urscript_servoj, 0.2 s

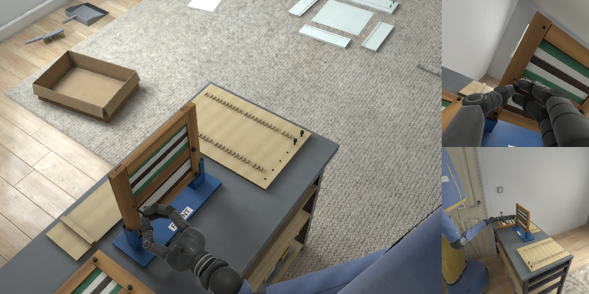R joints 18 4 -86 89 58 -15 78, 612 345 192, 90 43 -2, 40 -82 42, 0, tips 0 -12 177, 15 13 178, -15 4 175. Torso joints 920. Base. Camera -31 377 1189, 61 -22 -76, -37 -93 -2
servoj([0.3110, 0.0633, -1.5078, 1.5477, 1.0155, -0.2567, 1.3562])
rq_move(255)
set_thumb([0.000, -0.012, 0.177])
set_index([0.015, 0.013, 0.178])
set_middle([-0.015, 0.004, 0.175])
set_torso([0.920])
set_base([0.000, 0.000, 0.0000])

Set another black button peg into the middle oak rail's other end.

servoj([0.3095, 0.0479, -1.5051, 1.5104, 1.0286, -0.2164, 1.3707])
set_thumb([0.000, -0.005, 0.174])
set_index([0.015, 0.003, 0.174])
set_base([0.000, 0.000, -0.0005])
